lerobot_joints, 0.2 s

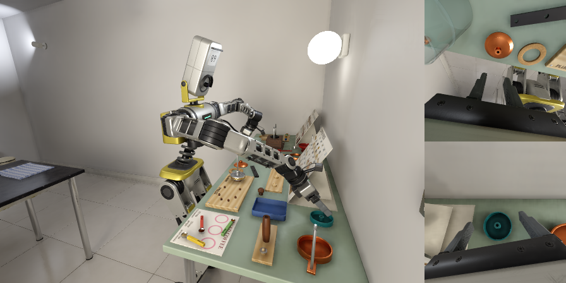R joints 93 35 -122 79 -120 28 56, 642 -188 874, 64 18 -74, 26 -96 0, 99. L joints 102 78 -111 134 -73 97 -124, 212 286 941, -45 0 -89, 1 -100 0, 37. Torso joints 408. Base. Camera 549 -974 1314, -38 89 -26, 92 38 -5
{"right_j1.pos": 93.4, "right_j2.pos": 34.7, "right_j3.pos": -122.1, "right_j4.pos": 79.2, "right_j5.pos": -119.7, "right_j6.pos": 27.7, "right_j7.pos": 55.7, "right_grip.pos": 90, "left_j1.pos": 101.8, "left_j2.pos": 78.5, "left_j3.pos": -110.7, "left_j4.pos": 134.1, "left_j5.pos": -72.7, "left_j6.pos": 96.9, "left_j7.pos": -124.4, "left_grip.pos": 34, "t1.pos": 407.7, "forward.pos": 0.0, "left.pos": 0.0, "turn_left.pos": 0.0}

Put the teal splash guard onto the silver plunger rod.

{"right_j1.pos": 92.0, "right_j2.pos": 34.5, "right_j3.pos": -121.6, "right_j4.pos": 78.7, "right_j5.pos": -121.7, "right_j6.pos": 27.3, "right_j7.pos": 57.1, "right_grip.pos": 90, "left_j1.pos": 101.8, "left_j2.pos": 78.5, "left_j3.pos": -110.8, "left_j4.pos": 134.1, "left_j5.pos": -72.7, "left_j6.pos": 96.9, "left_j7.pos": -124.4, "left_grip.pos": 34, "t1.pos": 407.5, "forward.pos": 0.0, "left.pos": 0.1, "turn_left.pos": 0.0}
